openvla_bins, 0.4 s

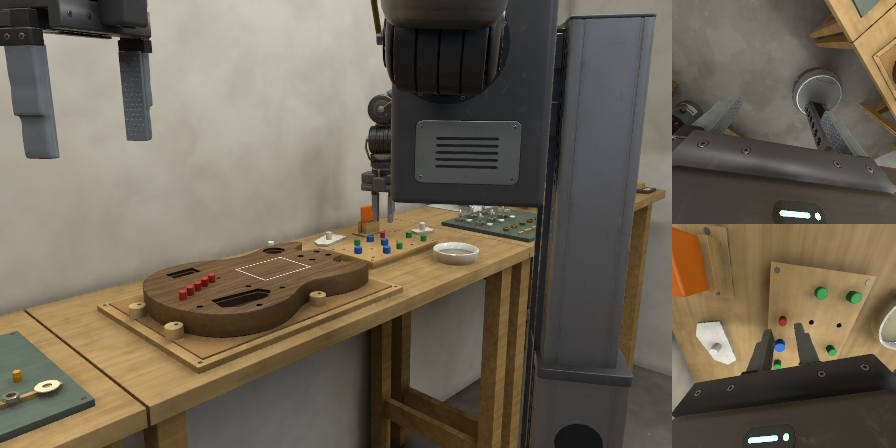R 127 -18 1584, 1 97 24, 90 9 -42, 29. L -186 -71 456, 1 97 24, 23 -24 94, 110. Base. Camera 443, -1 -97 -24

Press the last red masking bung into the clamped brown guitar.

128 131 130 128 128 128 68 128 128 128 128 128 128 255 128 128 128
